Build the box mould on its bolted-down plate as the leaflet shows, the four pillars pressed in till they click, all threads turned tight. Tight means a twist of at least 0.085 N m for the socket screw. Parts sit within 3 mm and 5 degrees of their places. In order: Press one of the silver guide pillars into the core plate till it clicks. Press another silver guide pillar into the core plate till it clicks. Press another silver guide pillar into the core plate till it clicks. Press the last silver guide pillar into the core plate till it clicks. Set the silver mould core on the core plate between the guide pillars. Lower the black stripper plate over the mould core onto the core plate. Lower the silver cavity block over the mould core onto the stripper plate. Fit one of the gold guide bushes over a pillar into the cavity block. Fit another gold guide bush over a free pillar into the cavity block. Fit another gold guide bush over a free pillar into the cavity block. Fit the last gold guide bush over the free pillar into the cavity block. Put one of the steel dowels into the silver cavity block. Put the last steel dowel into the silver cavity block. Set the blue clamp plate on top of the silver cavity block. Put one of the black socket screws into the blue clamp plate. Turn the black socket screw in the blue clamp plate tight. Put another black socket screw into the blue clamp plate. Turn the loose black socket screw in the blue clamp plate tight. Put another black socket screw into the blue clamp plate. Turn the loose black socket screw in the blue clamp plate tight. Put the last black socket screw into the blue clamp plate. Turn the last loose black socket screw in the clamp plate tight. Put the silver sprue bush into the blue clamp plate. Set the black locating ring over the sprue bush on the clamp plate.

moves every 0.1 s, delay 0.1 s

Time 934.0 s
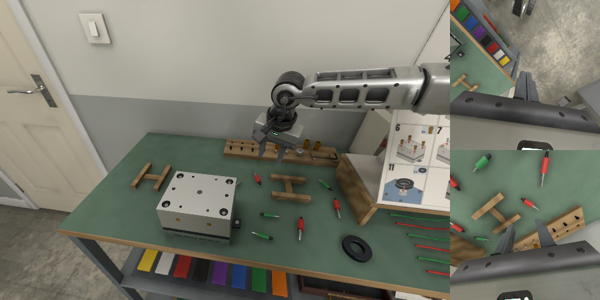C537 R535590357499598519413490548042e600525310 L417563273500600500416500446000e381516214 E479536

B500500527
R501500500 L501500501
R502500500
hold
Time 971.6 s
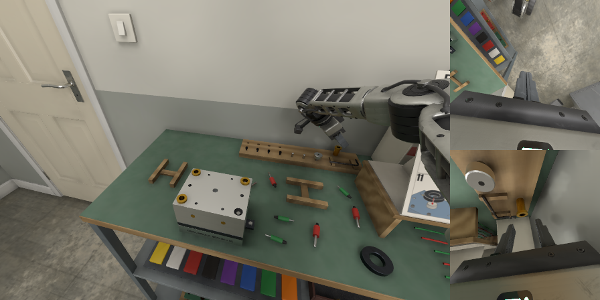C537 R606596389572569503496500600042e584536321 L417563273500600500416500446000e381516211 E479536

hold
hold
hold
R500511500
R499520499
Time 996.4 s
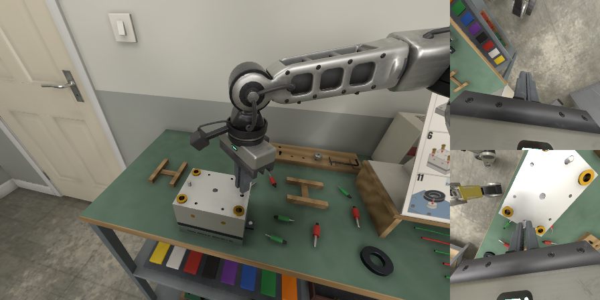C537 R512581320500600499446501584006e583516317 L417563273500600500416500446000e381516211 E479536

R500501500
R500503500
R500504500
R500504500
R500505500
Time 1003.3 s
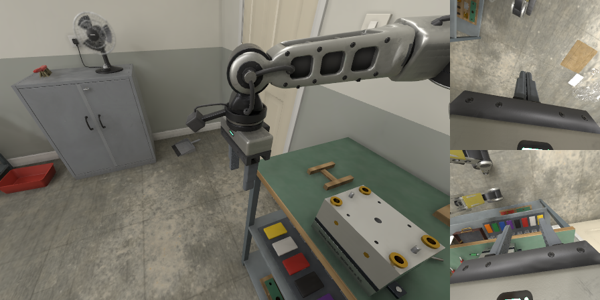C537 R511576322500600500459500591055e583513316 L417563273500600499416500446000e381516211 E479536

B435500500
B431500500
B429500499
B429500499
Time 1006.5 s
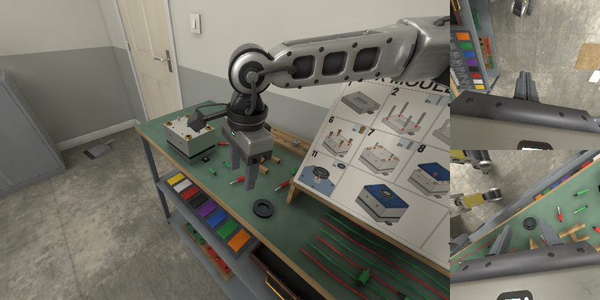C537 R512576322500600500460500591055e584513316 L417563273500600500416500446000e381516212 E479536

B500500419
B500500417
B500500416
B500500415
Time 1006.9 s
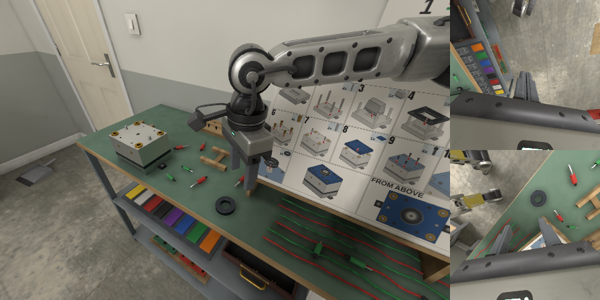C537 R512576322500600500460500592055e583513316 L417563273500600499416500446000e381516212 E479536

B500500414
L500500501 B500500413
B500500414
B500500415
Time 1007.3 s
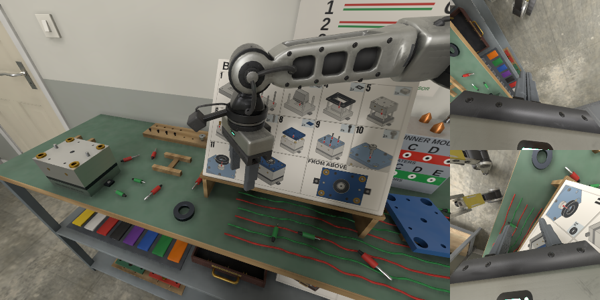C537 R512576322500600500460500592055e584513316 L417563273500600499416500446000e381516212 E479536

B500500416
B500500417
B500500419
B500500422
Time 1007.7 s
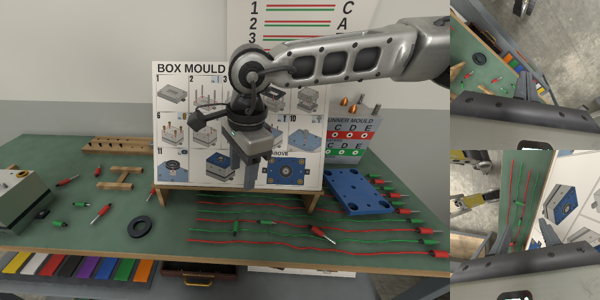C537 R512576322500600500460500592055e583513316 L417563274500600499416500446000e381516212 E479536

L500500499 B500500425
B500500428
B500500431
B500500436
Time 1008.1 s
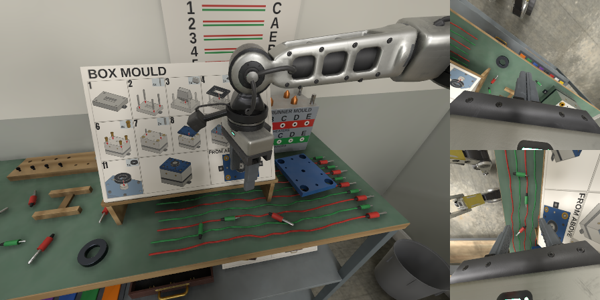C537 R512576322500600500460500592055e583513316 L417563273500600499416500446000e381516212 E479536

B500500441
B500500446
B500500450
B500500456
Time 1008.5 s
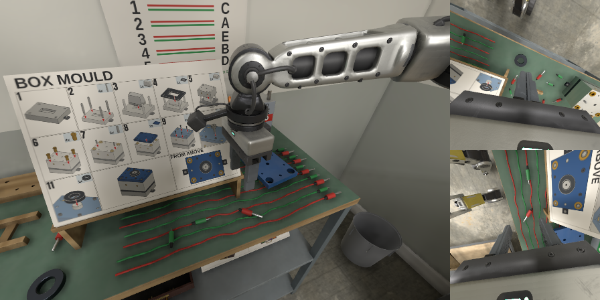C537 R512576322500600500460500592055e585513315 L417563273500600499416500446000e381516214 E479536

B500500461
R499500500 B500500467
L500500499 B500500473
B500500480
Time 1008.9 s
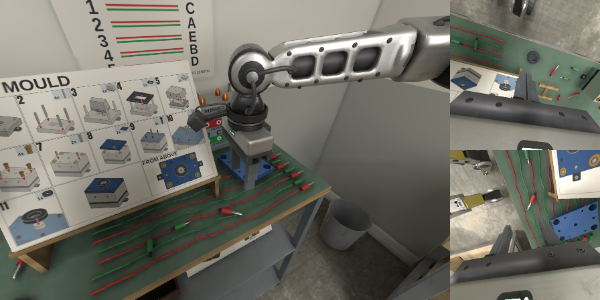C537 R512576322500600500460500592055e583513316 L417563273500600500416500446000e381516212 E479536

B500500486
R499500500500499500500 L499500500 B500500492
hold
hold
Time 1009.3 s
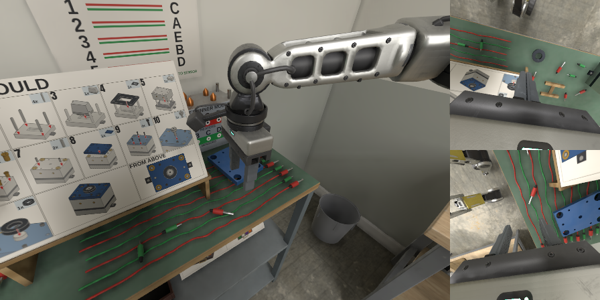C537 R511576322500600500459500591055e583513316 L417563273500600500416500446000e381516211 E479536

hold
hold
E501500
E516500
E544500
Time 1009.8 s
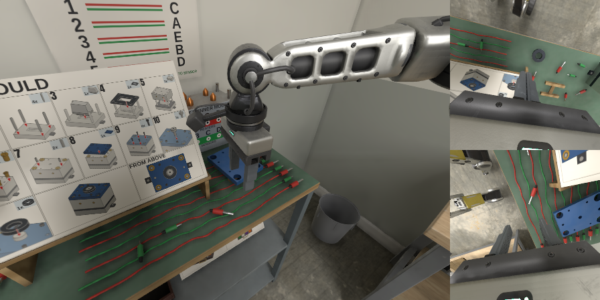C537 R512576322500600500459500591055e583513316 L417563273500600500416500446000e381516212 E479536

E579500
E608500
E624500
E622500
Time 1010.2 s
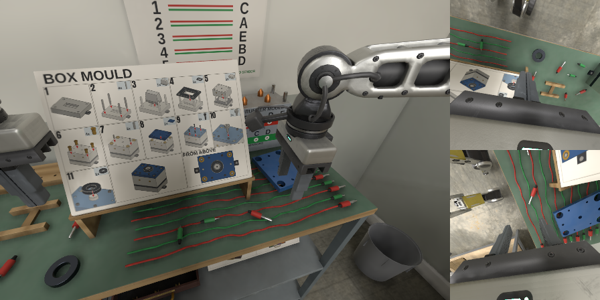C537 R542576315500600500491500600055e607513286 L436563300500600500403500476000e382516253 E499536

E603500
E569500
hold
hold
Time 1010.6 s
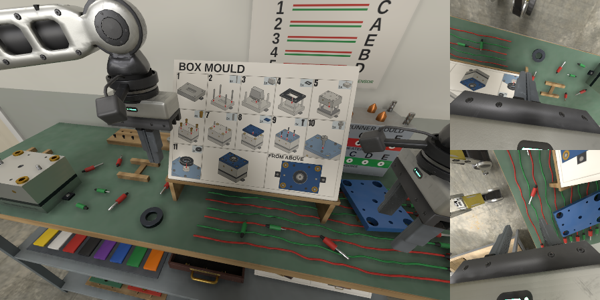C537 R573576292500600500533500595055e622513239 L471563321500600500402500518000e402516301 E522536

hold
hold
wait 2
R516505507500506500500
R532511514500512500500
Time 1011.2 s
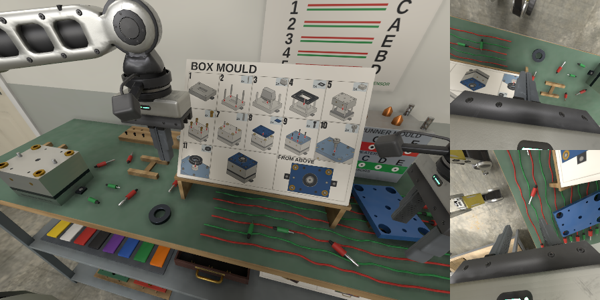C537 R575576290500600500535500594055e622513236 L474563322500600500402500521000e405516304 E524536

R543515518500515500500
R547516520500517500500
R549516522500519500500
R547518524500519500500
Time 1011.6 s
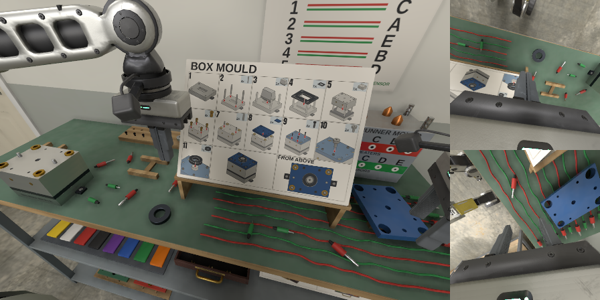C537 R591581298499600500554500584055e624518234 L474563322500600500402500521000e405516304 E524536

R539521531500519500500e495508519
R530523540500520499500
R517524546501520499500
R507525548501518499500
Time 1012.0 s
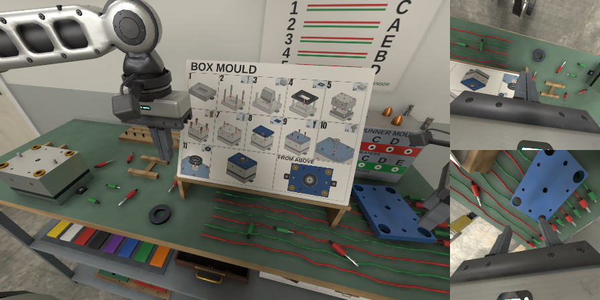C537 R608590311499600499576501565055e622522242 L474563322500600500402500521000e404516304 E524536

R502525539501516499500
R500523528501513500500
R499514515501507500500
hold
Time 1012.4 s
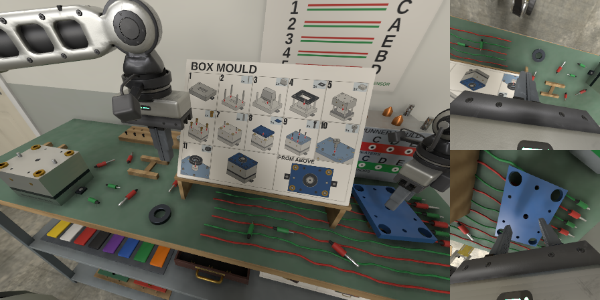C537 R610601327499600499589501545055e614530257 L474563322500600500402500521000e405516304 E524536

R499500501
hold
hold
hold
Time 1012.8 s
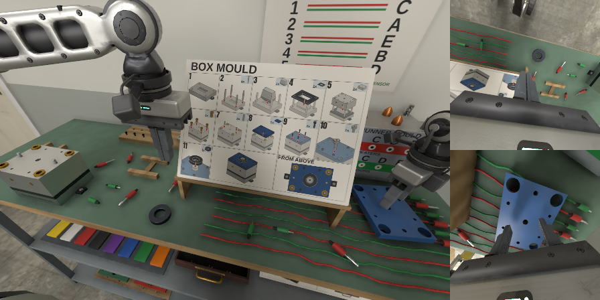C537 R610602328499600500590500544055e613531258 L474563322500600500402500521000e404516304 E524536

R500503500500508500500
R501506500500515500500
R501507499500518500500
R500507499500518500500
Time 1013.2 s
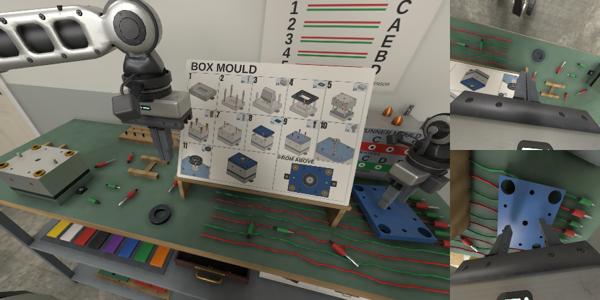C537 R610603328500600500595500531055e613531258 L474563322500600500402500521000e404516304 E524536

R500508499500518500500
R500508499500517500500
R500508499500511500500
R500509500
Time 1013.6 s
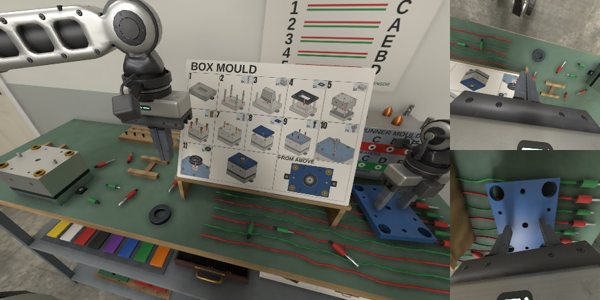C537 R610607328500600500600500506055e613532258 L474563322500600500402500521000e404516304 E524536

R500508500
R499508499500497500500
R495508497499493500500
R492508495499489500500
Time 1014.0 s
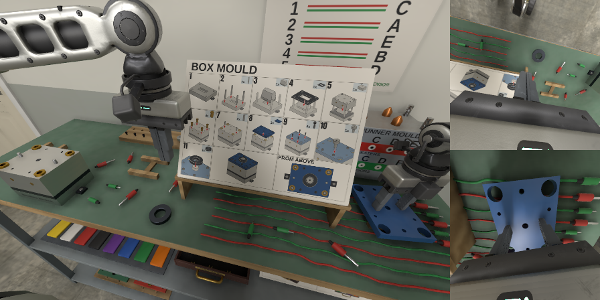C537 R610607328500600501600500506055e613533258 L474563322500600500402500521000e405516304 E524536

R489508493499487500500e502499497
R488508491499485500500e502497497
R488509491499486500500
R490509492499487500500
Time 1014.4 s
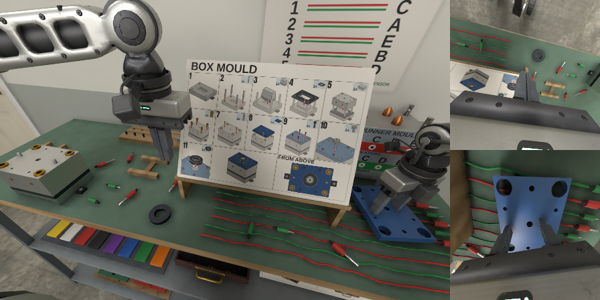C537 R607607326500600501597500524055e614531257 L474563322500600500402500521000e405516304 E524536

R491508492499489500500
R493508493499491500500
R497505496499496500500
R500502498499501500500
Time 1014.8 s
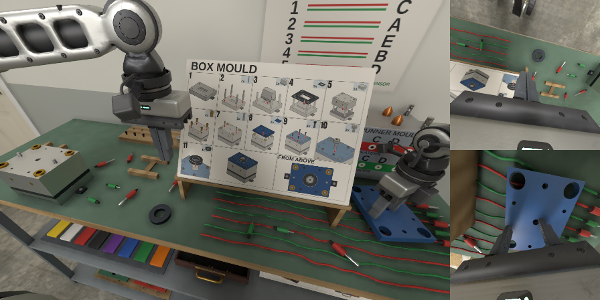C537 R604607324500600501593500536055e615530256 L474563322500600500402500521000e405516304 E524536

R501499499
R501496499500501500500
R501496500500501500500
hold
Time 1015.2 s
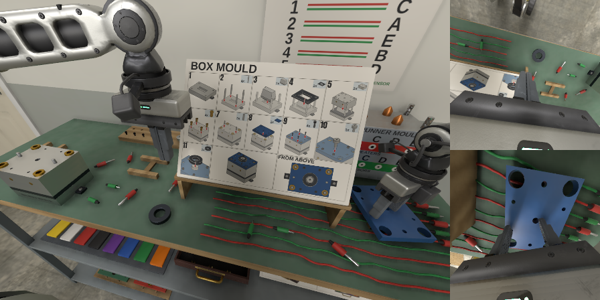C537 R604606324500600501594500534055e615530256 L474563322500600500402500521000e404516304 E524536

hold
R500500500
R500499498500501500522
R503498492500506500500
R506497484500513500500
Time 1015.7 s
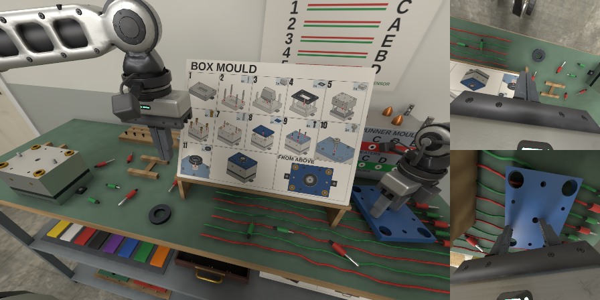C537 R604606324500600500594500533060e615530255 L474563322500600500402500521000e405516304 E524536

R507497480500516500500
R506499480500517500500
R506501481500516500500
R506502482500515500500
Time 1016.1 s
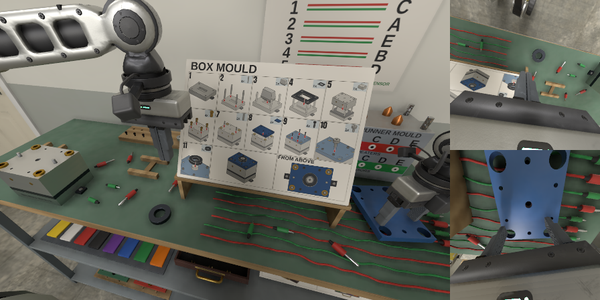C537 R607605316500600500599500512077e619528249 L474563322500600500402500521000e405516304 E524536

R504502488499509500500
hold
R499500500500500500500
hold
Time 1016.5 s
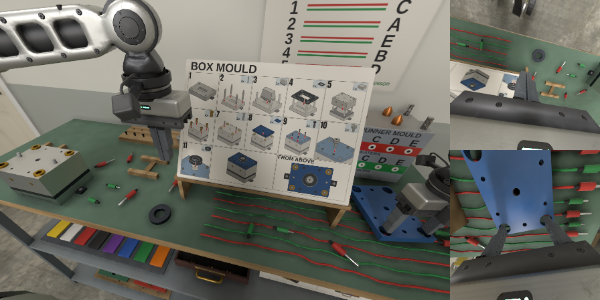C537 R609606311500600500600500498077e622527244 L474563322500600500402500521000e404516304 E524536

hold
hold
R501502500
R501504500
